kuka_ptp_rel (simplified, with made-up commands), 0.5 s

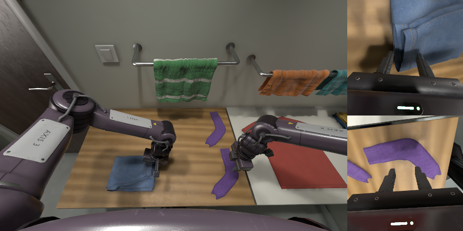R joints 79 64 -113 113 -61 -17 46, 359 -281 892, 0 0 -100, -100 0 0, 42. L joints 77 10 -123 88 -72 -15 166, 377 108 836, 0 29 -96, 10 95 29, 49. Torso joints 849. Base. Head 0 52. Camera 131 -3 1553, 61 0 -79, 0 -100 0

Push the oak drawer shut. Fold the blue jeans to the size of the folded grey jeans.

R: PTP_REL {A1 -0.03, A2 0.01, A3 -0.01, A4 -0.05, A5 0.06, A6 0.01, A7 -0.07}
L: PTP_REL {A1 3.45, A2 11.10, A3 3.94, A4 11.60, A5 3.73, A6 -1.03, A7 -9.13}
L: GRIP(60.0)
